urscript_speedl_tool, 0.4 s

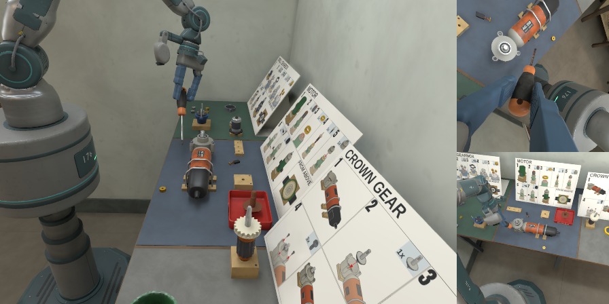R -156 297 915, -22 93 -30, -82 -34 -46, 31. Base. Camera 513, 2 48 88, 100 -4 0

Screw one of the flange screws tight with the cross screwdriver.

speedl(in_tool([0.103, 0.027, -0.074, 0.19, -0.74, -0.73]), a=5)
rq_move(194)
set_base([0.000, 0.000, 0.000])
